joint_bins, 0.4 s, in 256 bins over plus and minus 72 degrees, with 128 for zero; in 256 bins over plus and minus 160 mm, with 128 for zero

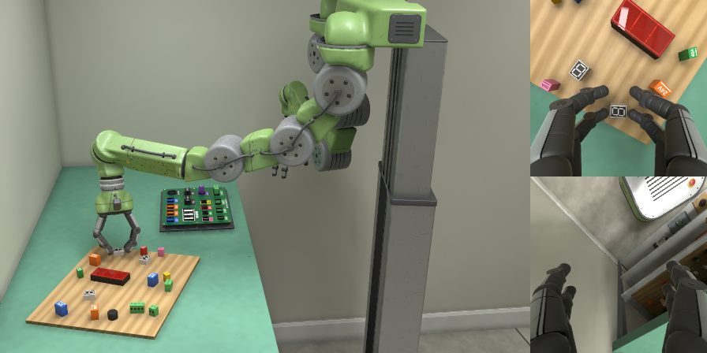R joints 66 -36 49 104 109 161 -17, 190 -439 44, 0 0 -100, 50 87 0, 126, tips 18 -74 147, 18 74 147, -18 74 147, -18 -74 147. L joints -9 36 22 38 120 130 -19, 618 166 37, -10 24 -97, 93 36 0, 27, tips 18 22 146, 18 -21 146, -18 -22 146, -18 22 145. Torso joints 714. Base. Camera 182 1585 805, 4 -93 -37, -100 -5 2

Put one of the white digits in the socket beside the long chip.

128 128 128 128 128 128 128 255 128 128 128 128 128 128 128 128 128 128 128 128 128 128 126 128 130 125 130 40 128 128 129 128 130 128 128 130 128 128 127 128 128 128 128 128
